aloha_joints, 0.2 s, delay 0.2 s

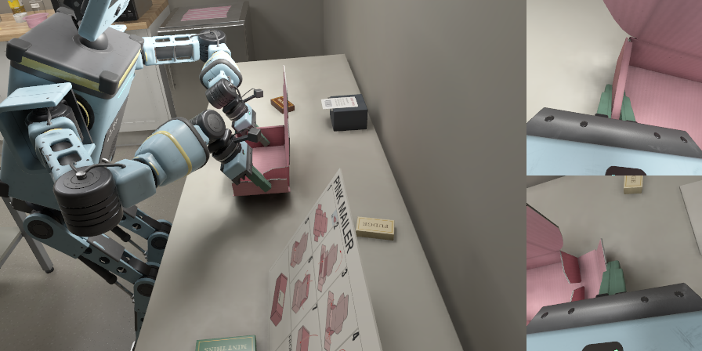R joints 119 64 -94 125 -124 72 -111, 534 -288 931, 58 -1 -82, -3 -100 -1, 0. L joints 113 22 -99 110 48 -81 92, 540 45 863, 56 -2 -83, -3 -100 1, 10. Torso joints 387. Base. Camera 557 -1116 1537, -3 82 -57, 100 -3 -9
[1.978, 0.391, -1.725, 1.913, 0.830, -1.410, 1.608, 0.09, 2.079, 1.124, -1.642, 2.184, -2.167, 1.250, -1.942, 0.00, 0.387, 0.000, 0.000, 0.000]

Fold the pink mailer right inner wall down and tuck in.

[1.970, 0.391, -1.737, 1.909, 0.795, -1.402, 1.618, 0.08, 2.092, 0.990, -1.614, 2.177, -2.154, 1.346, -1.852, 0.14, 0.386, 0.000, 0.000, 0.000]
